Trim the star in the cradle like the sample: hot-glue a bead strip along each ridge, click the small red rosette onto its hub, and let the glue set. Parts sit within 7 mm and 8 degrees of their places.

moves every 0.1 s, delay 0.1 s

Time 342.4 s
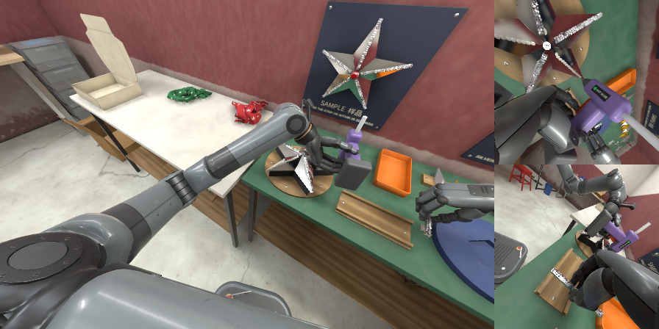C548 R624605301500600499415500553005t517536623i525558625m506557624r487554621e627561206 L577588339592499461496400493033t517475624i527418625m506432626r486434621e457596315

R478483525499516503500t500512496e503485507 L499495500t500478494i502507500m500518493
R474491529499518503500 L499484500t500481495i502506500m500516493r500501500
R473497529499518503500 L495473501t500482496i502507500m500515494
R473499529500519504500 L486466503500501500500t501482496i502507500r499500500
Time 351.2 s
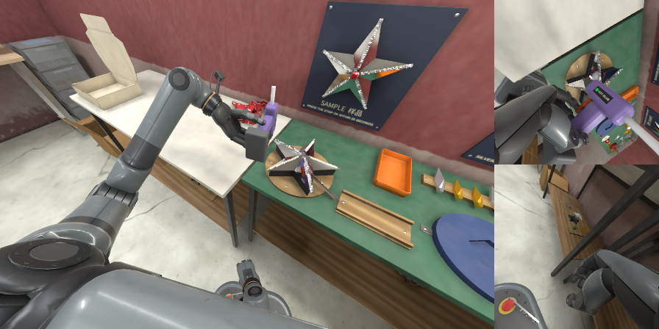C548 R500709278500600498479502598021t517528624i525565625m506565624r486565621e582623229 L513573353592498461495400493038t517478624i527414625m506433626r486433621e419594306

R500511493 Li501508500
R500504498 Li501508500
R500500500500500500500 Li501508500
Li501508500
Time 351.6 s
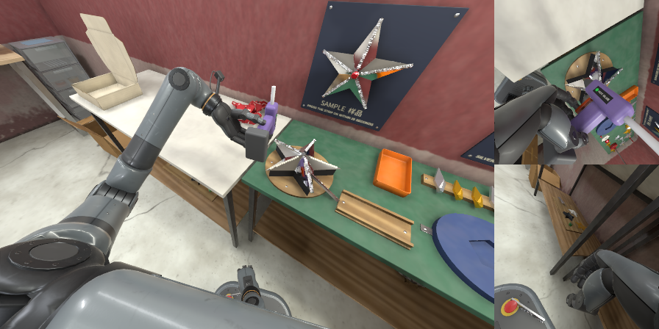C548 R500712277499600499483501599021t517528624i525565625m506565624r486565621e580624227 L513573353592498461495400493038t517478624i527414625m506433626r486433621e419594306

Li501508500
Rt500497500i500504501m500498499 Li501508500
Rt500486502i502516503m500488489r501492495 Li501508500
Rt500472501i503530501m500479472r502478480 Li501508500
Rt500465498i503534498m500483462r501476462 Li501508500
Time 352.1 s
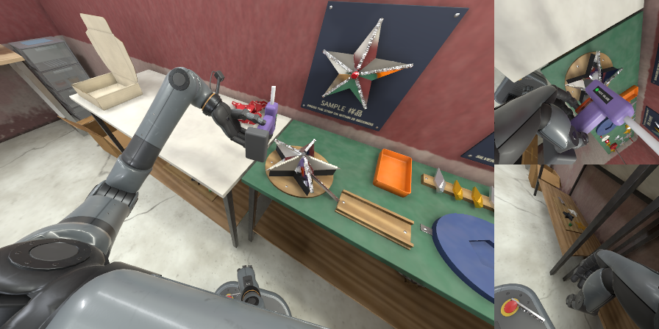C548 R500712277499600499483501599025t517525624i526570626m506562622r486564620e580624227 L513573353592498461495400493038t517478624i527414625m506433626r486433621e419594306

Rt500471496i502525496m500491467r501484455 Li501508500
Rm500498477r500495469 Li501508500
Rr500500483 Li501508500
Li501508500
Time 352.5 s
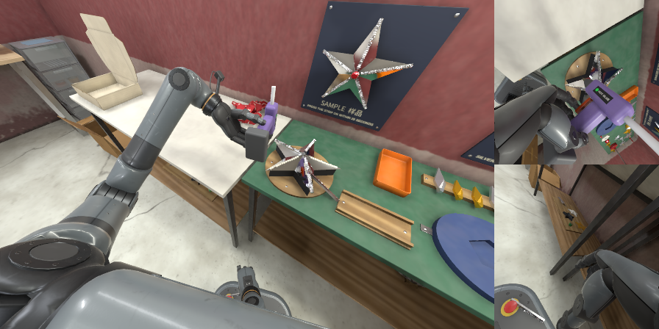C548 R500712277499600499483501599068t516490622i529604624m506544581r487540573e580624227 L513573353592498461495400493038t517478624i527414625m506433626r486433621e419594306

Rm500500498 Li501508500
Li501508500
R500501500 Li501508500
R500502500 Li501508500
R500504500e500505501 L500498499i501508500e502504502
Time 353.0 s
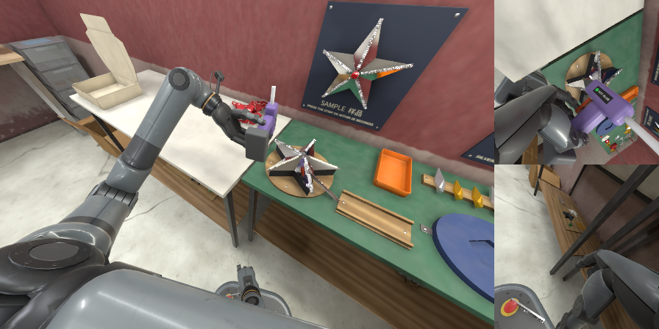C548 R500712277499600499483501599071t516487621i529605623m506544575r487540567e580624227 L513573353592498461495400493038t517478624i527414625m506433626r486433621e419594306

R500507500e500509501 Li501508500e502506504
R500510499e500511500 Li501508500e502507505
R500512499e500512500 Li501508500e502506506
R500514500e500515500 L500498500i501508500e502508506
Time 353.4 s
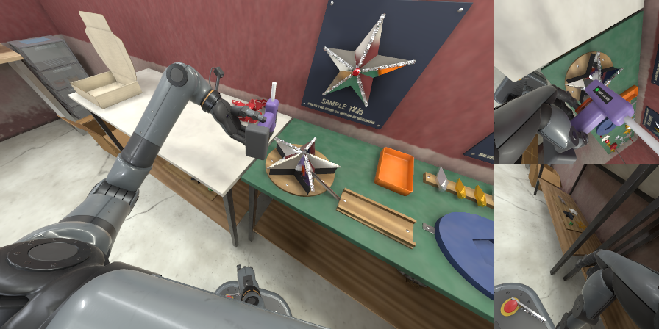C548 R500712277499600499483501599071t516487621i529605623m506544575r487540567e580624227 L513570353592498461495400493038t517478624i527414625m506433626r486433621e420594308

R500516500e500517500 Li501508500e502509507
R500517500e500518500 Li501508500e502509508
R500519500e500519500 Li501508500e503510508
R500520500e500520500 Li501508500e503510508
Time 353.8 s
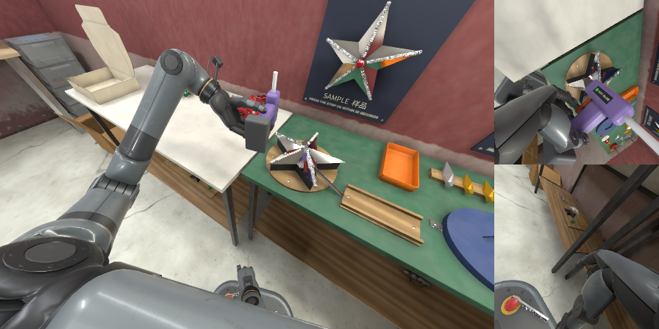C548 R500712277499600499483501599071t516487621i529605623m506544575r487540567e580625227 L513562353592498461495400493038t517478624i527414625m506433626r486433621e421590311

R500521500e500521500 Li501508500e503510508
R500521500e500521500 L500499500i501508500e503510509
R500522500e499521500 Li501508500e504510508
R500522500e499521500 Li501508500e504509508
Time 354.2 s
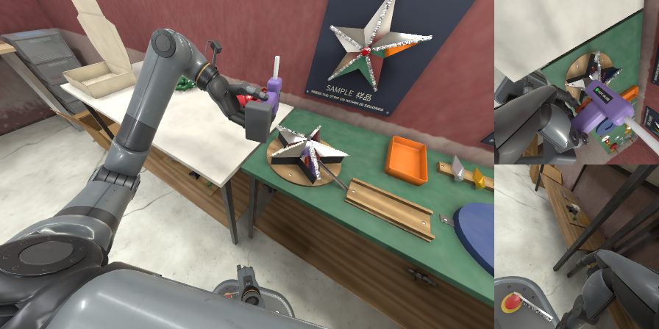C548 R500712277499600499483501599071t516487621i529605623m506544575r487540567e580624227 L513555353592498461495400493038t517478624i527414625m506433626r486433621e422586314

R500522499e499521500 Li501508500e504509508
R500521499e500521500 Li501508500e504509508
R500520500e500521500 Li501508500e504509508
R500518500e501521500 Li501508500e504508508
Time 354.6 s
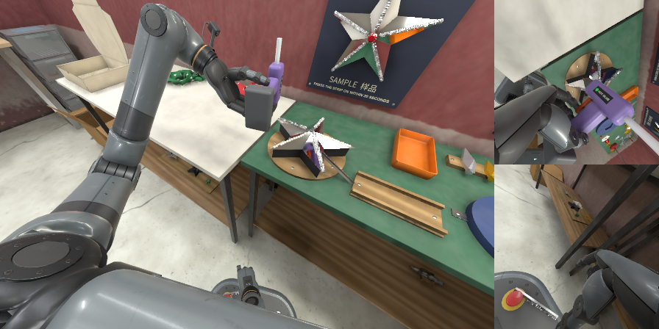C548 R499713277499600499483501599071t516487621i529605623m506544575r487540567e579624227 L513546353592498461495400493038t517478624i527414625m506433626r486433621e423581317

R500517500e502521500 L500500500i501508500e504508507
R500516500e501518500 Li501508500e504507506
R500514500e500515500 Li501508500e504506505
R500512500e500512500 Li501508500e503504504
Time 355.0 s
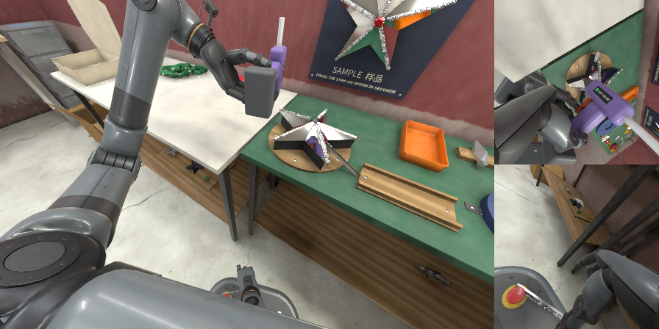C548 R499712277499600499483501599071t516487621i529605623m506544575r487540567e580624227 L513537353592498461495400493038t517478624i527414625m506433626r486433621e425576320

R500510500e500510500 Li501508500e502504503
R500507500e500507500 Li501508500
R500504500e500504500 L500500499i501508500
Li501508500
